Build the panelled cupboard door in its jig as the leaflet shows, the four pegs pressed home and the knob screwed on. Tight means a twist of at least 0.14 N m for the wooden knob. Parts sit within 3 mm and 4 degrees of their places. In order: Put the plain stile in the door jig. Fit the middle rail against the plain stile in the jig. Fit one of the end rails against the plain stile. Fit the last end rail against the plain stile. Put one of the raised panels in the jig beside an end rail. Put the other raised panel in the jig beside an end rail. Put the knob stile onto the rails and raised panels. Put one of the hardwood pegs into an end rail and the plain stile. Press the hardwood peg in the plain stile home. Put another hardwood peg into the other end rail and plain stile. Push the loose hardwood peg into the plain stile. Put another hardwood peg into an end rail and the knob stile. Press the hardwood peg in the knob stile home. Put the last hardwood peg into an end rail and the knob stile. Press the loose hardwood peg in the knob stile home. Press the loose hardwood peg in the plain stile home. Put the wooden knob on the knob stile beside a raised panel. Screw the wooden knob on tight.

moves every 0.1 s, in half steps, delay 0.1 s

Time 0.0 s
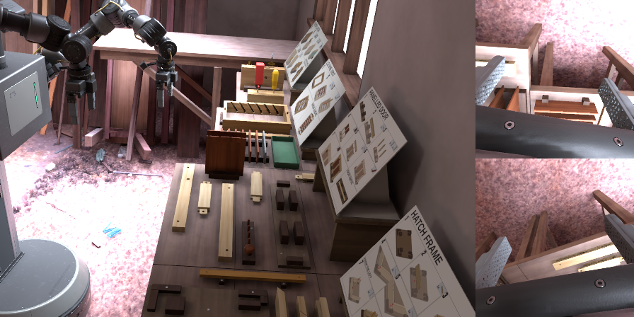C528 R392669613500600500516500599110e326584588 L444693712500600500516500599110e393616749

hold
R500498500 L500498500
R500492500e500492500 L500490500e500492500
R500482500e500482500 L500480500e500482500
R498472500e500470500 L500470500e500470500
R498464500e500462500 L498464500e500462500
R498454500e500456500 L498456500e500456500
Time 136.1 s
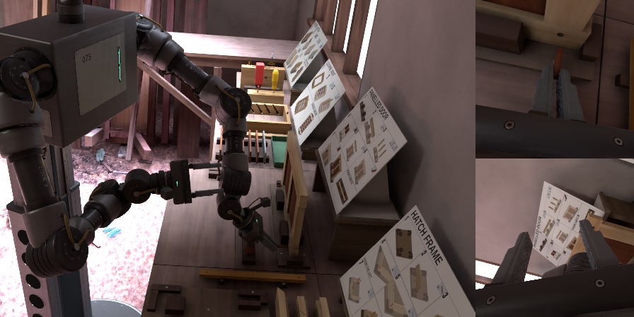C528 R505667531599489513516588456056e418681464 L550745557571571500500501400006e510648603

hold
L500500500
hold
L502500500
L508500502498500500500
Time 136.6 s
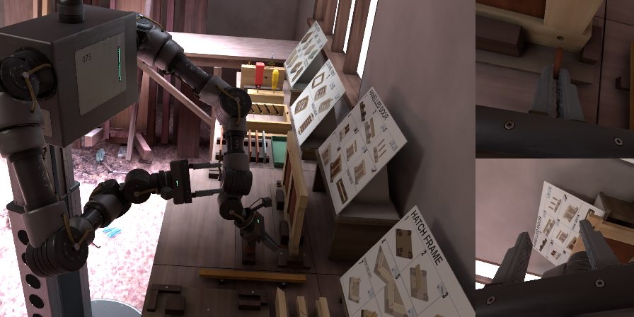C528 R505667531599489513516588456056e418681464 L551745557571571501500501400006e510648603

L514500501
L520500503
L518502501
L516500501
L508500500
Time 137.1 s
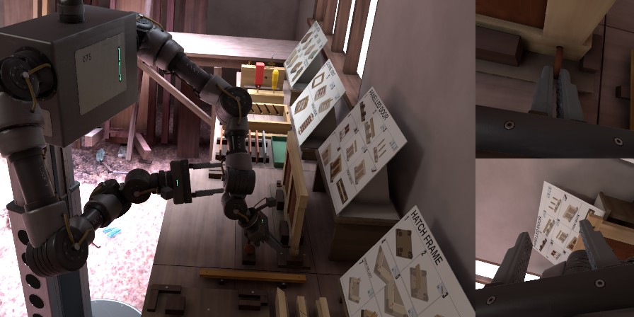C528 R505667531599489513516588456056e418680464 L554745557571571500500500400006e510647603

hold
hold
hold
L508500500
L516500499
L518500501
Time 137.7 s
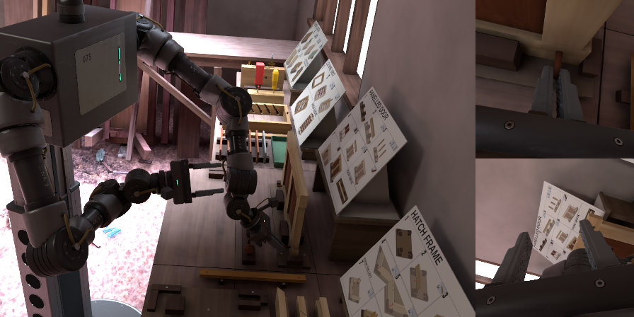C528 R505667531599489513516588456056e418681464 L556745557571571500500500400006e510647603

L514500501500500500512
hold
hold
L500498500
hold
hold
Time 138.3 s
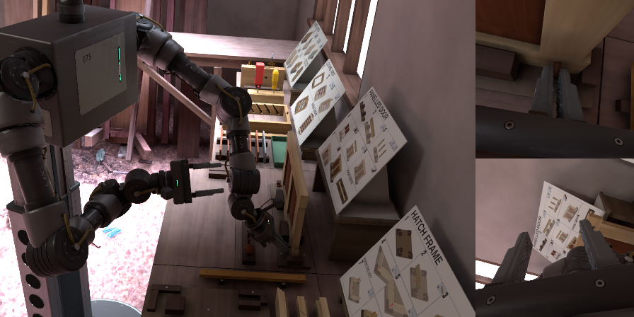C528 R505667531599489513516588456056e418681464 L559745557571571500500500400006e510647602

hold
hold
L498500500
L490494500
L480488501498498500500
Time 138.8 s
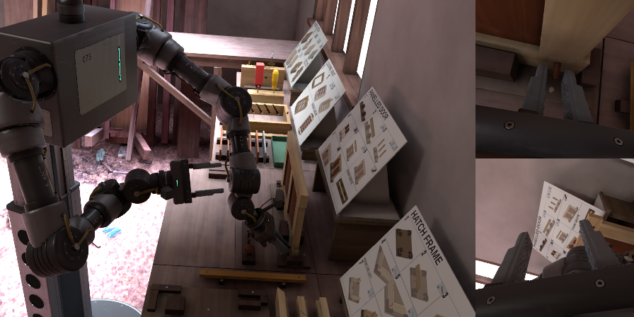C528 R505667531599489513516588456056e418681464 L559745557571571500500500400018e510647602

L470480501490492502500
L464480499478480507500
L466484501461460516500
L470492503443444522500e506514558
L476500505433432525500
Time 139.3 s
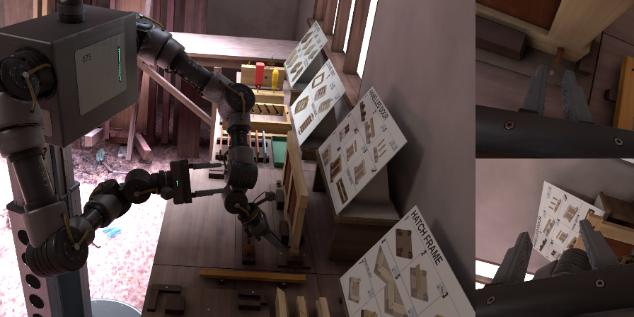C528 R505667531598489514516588456056e418680464 L553741557568573499509490401018e512647609

L480504501431428525500
L480506499435426527500
L484504497435424527500
L486504495437424529500
L488504494437422529482
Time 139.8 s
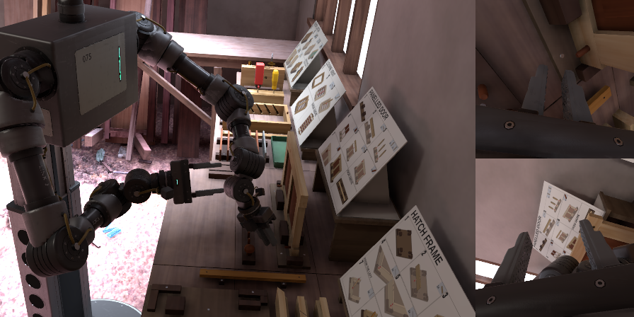C528 R505667531598489514516588456056e418680464 L546742558552585490571451449018e510655624

L492502494439422531500e472538545
L496502496439420531500e470536541
L500502494441420532500
L500502496443422534500
L506500496443422534500
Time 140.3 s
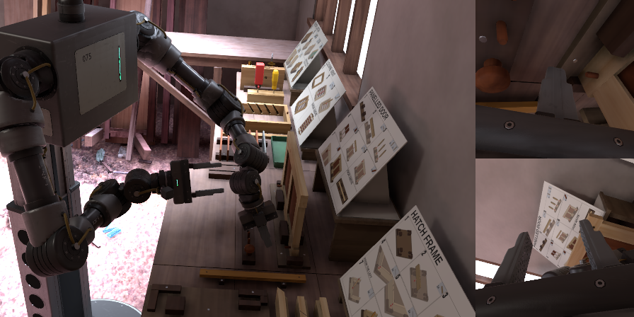C528 R505667531598489514516588456056e418680464 L545742556540589476590469531000e503665635

L510500498443422536500
L514502499444420538500e461536520
L518500501444422540500e463532516
L522502503444424540500e462532510
L524506503446428540500
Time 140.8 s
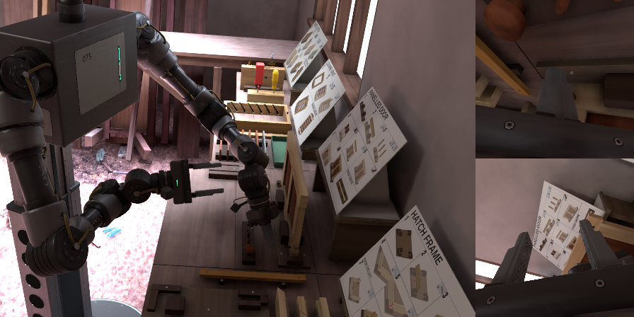C528 R505667531599489514516588456056e418680464 L548742556534584458549522584000e493674641

L524514501457442534500
L524518497469460523500
L518518491485478513500
L514516491
L512506494
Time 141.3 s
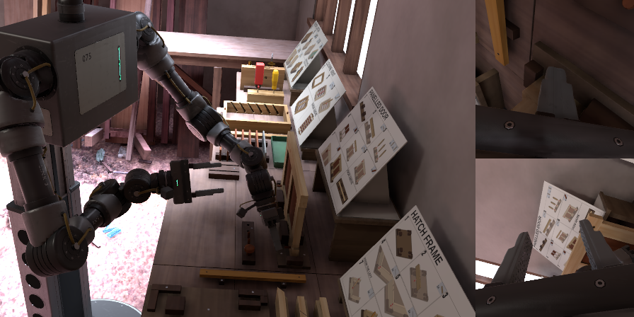C528 R505667531599489513516588456056e418680464 L553746556534577446500557582000e487679638

L512502500
L516498501
L520498501
L520498501
L522494503
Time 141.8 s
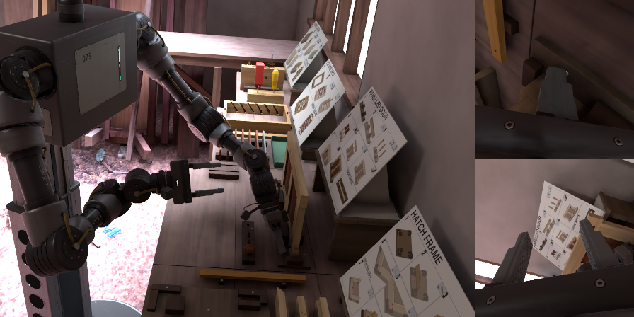C528 R505667531598489513516588456056e418680464 L556747555533578446500557582000e489678635

L500500500500500500510
L498506502500500500505
hold
hold
L500502498
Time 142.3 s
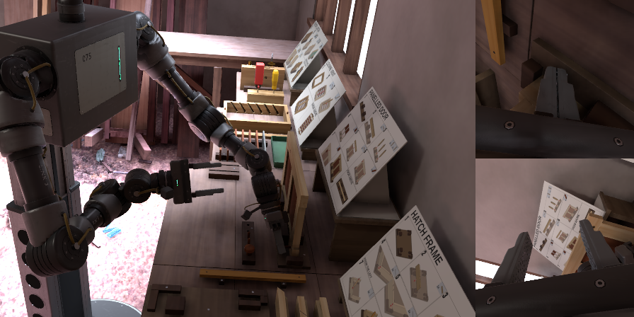C528 R505667531598489514516588456056e418680464 L556747555531578446500557582000e490678635

hold
hold
L498502498500500498500
L494500498
L492498498500498496500
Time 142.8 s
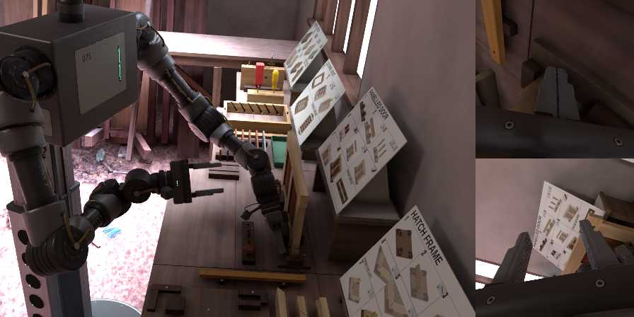C528 R505667531598489514516588456056e418680464 L556747555532578446500557582000e489678635

L490498498500498496518
L492498500
hold
L500498500
hold
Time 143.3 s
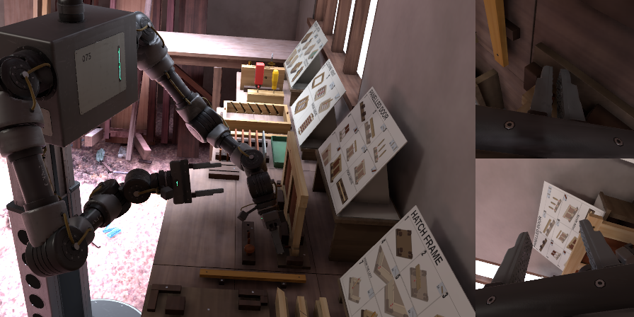C528 R505667531598489513516588456056e418680464 L554746554534577446501557582014e487679636

hold
hold
L508504512
L517500517502498502500
L523498523
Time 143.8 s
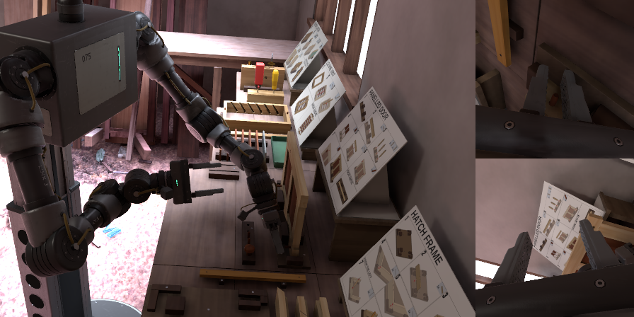C528 R505667531598489513516588456056e418680464 L554746554534577445501558582017e487679636

L523496517
L514496509
hold
hold
L498500502500500500482
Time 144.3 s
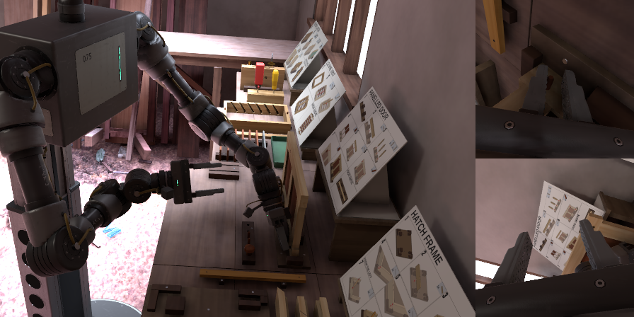C528 R505667531598489514516588456056e418680464 L558745557534577446500557582018e489678637

hold
L500500500
hold
hold
L498506508
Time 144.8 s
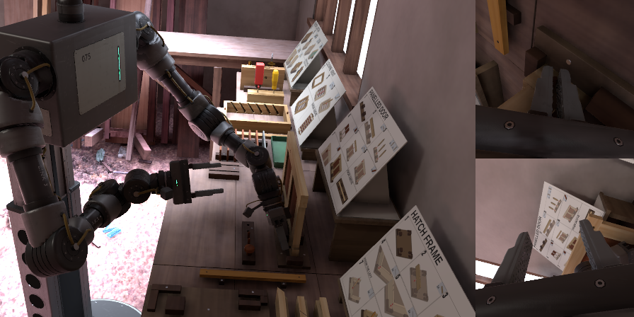C528 R505667531598489513516588456056e418680464 L558745556534577446500558582007e490677637

L496506508
L494506506
L492506506
hold
hold
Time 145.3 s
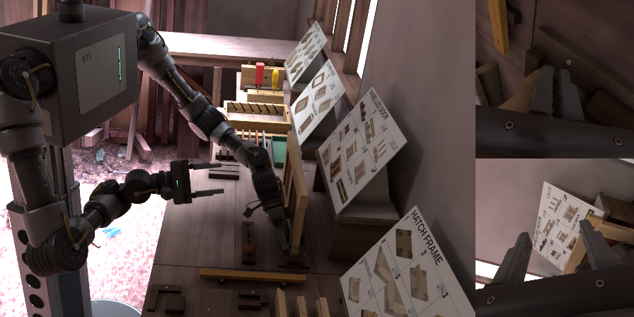C528 R505667531599489513516588456056e418680464 L558745556535576446501558582006e489678637

hold
L496506508
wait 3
L494506508
hold
hold
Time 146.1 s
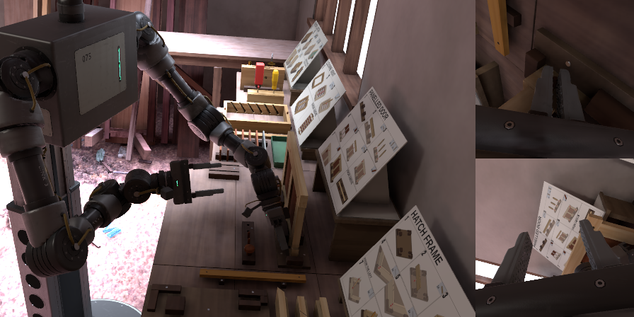C528 R505667531599489513516588456056e418680464 L557745556535576446501558582006e489678637

L494506508
hold
hold
hold
L504506508
L508506508
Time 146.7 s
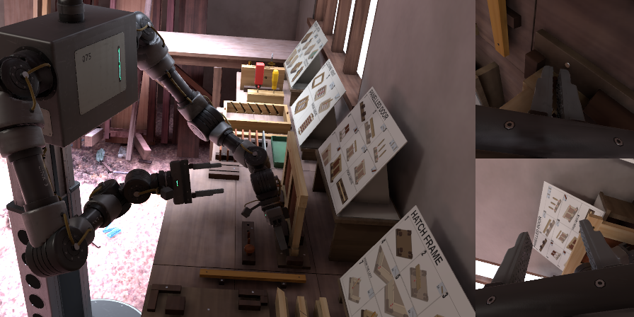C528 R505667531599489513516588456056e418680464 L557745556534576446501558582006e488678638

L514508507
L518508507
hold
hold
hold
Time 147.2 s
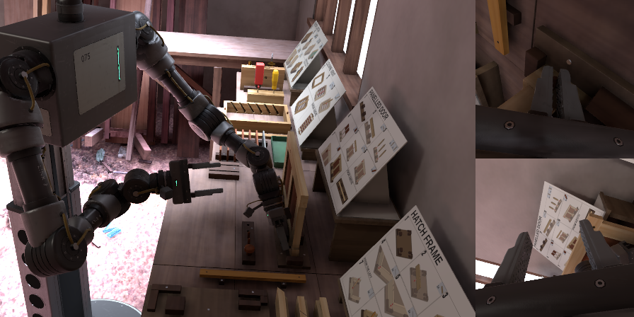C528 R505667531598489513516588456056e418680464 L558745556534577445501558582006e490677636

L506506508
L504506508
L502506508
L500504508502498500511
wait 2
L498504508
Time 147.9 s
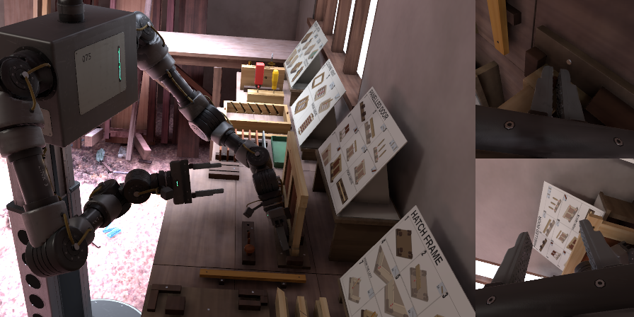C528 R505667531598489513516588456056e418680464 L558745556534577446501558582006e490677637

hold
hold
hold
hold
hold
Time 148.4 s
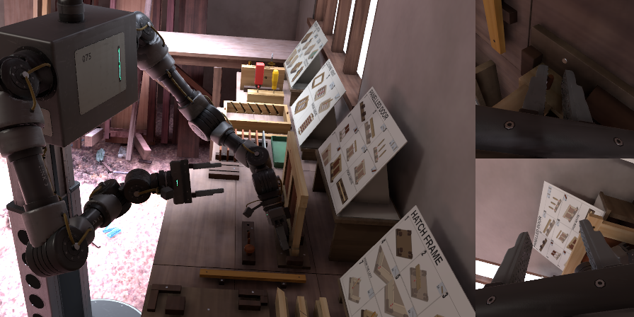C528 R505667531598489514516588456056e418680464 L558745557534577446500557582018e489678637

hold
hold
hold
hold
hold
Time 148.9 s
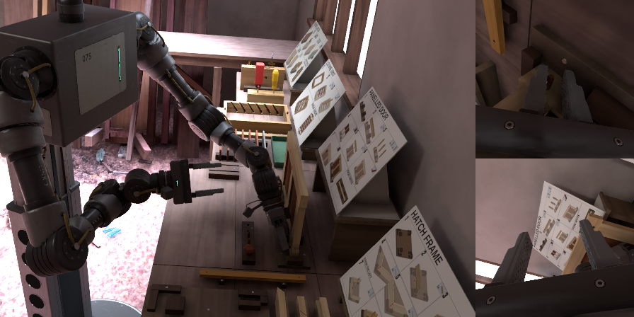C528 R505667531598489513516588456056e418680464 L558745557534577446500557582017e489678637

L496500498
L492500496
L484500493
L480500491
L480502491
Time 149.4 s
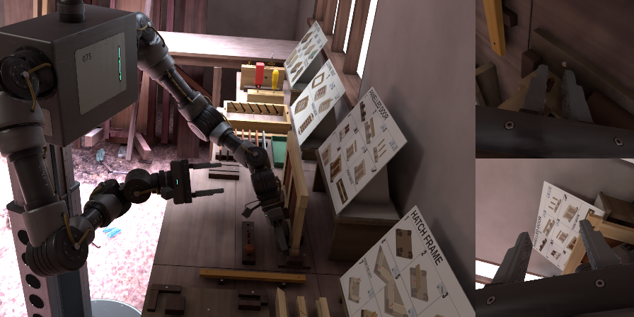C528 R505667531599489513516588456056e418680464 L557745557534577446500557582017e488678637

L486500493
hold
hold
hold
Le510492508
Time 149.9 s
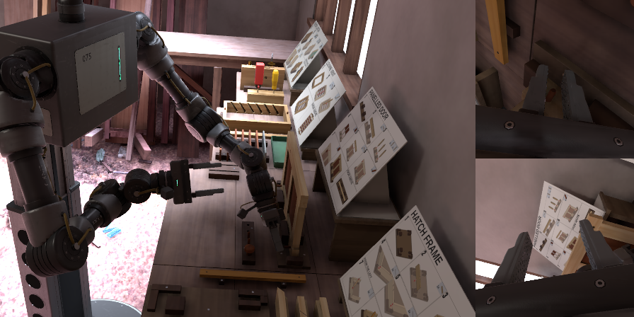C528 R505667531599489513516588456056e418680464 L554746555534577446500557582017e487680638

Le525480517
Le535470521
Le537466519
Le537464515
L500500500e539462512
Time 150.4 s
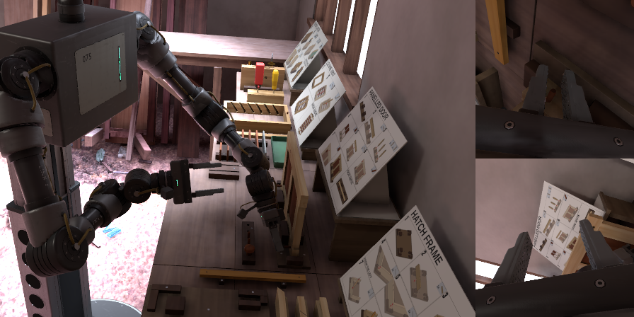C528 R505667531599489513516588456056e418680464 L554746555534577446500557582017e492675641

Le536462509
Le536462505
Le534460503
Le534460499
Le532460495
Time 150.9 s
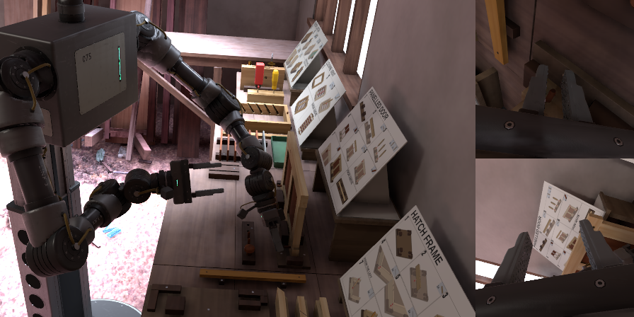C528 R505667531599489513516588456056e418680464 L554746555534577446500557582017e501665643

Le532460493
Le532460489
Le529460487
Le521468487
hold
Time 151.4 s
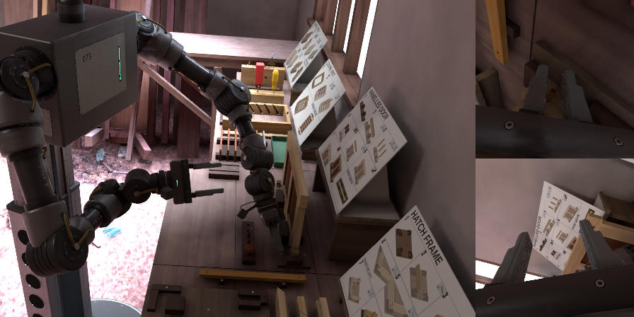C528 R505667531599489513516588456056e418680464 L554746555534577446500557582017e509656640

L498500500
hold
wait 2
L500500500500500498482
hold
hold
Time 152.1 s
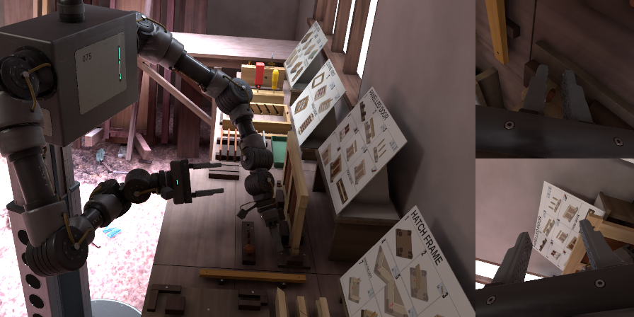C528 R505667531599489513516588456056e418680464 L554746555535577446500557582017e510654640

hold
hold
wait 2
L506500500
L512498500
L520498499
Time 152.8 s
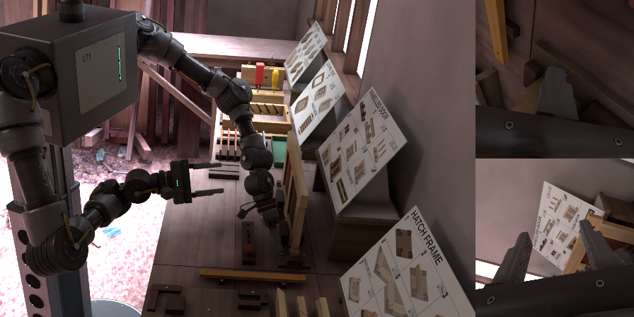C528 R505667531599489513516588456056e418680464 L554746556535577446500557582000e510654639

L522498501498502502500
L522498503
L524494505500498498500
hold
hold
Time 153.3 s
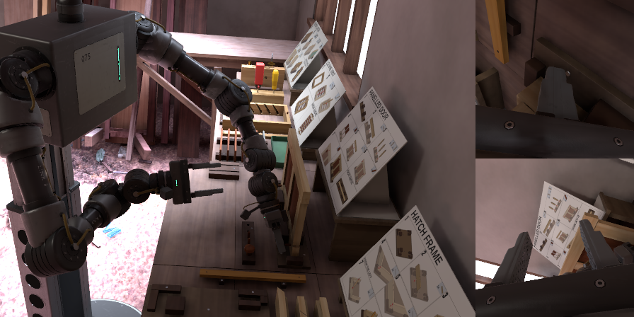C528 R505667531598489513516588456056e417680464 L557746556534577446501557582000e510654638

hold
hold
hold
L504492500
L494494500e504494506
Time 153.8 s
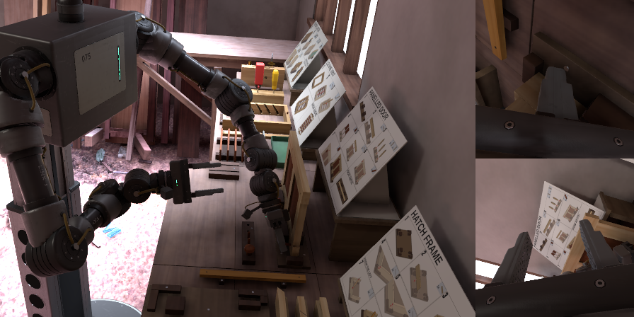C528 R505667531598489513516588456056e418680464 L557746556533577446501557582000e511654637

L486494499
L480496499498500500518
L486496499
L490502500500500500500
hold
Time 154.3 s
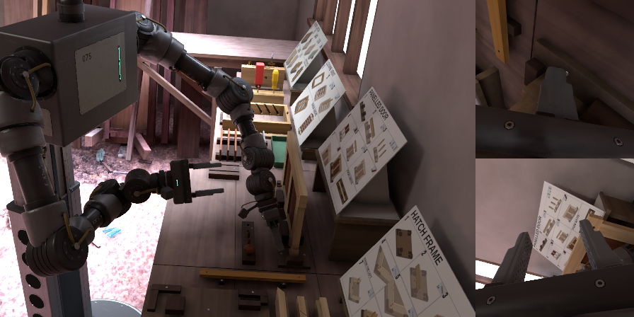C528 R505667531598489514516588456056e418680464 L554745555534577446501558582000e511653639

hold
L500500500
hold
hold
hold
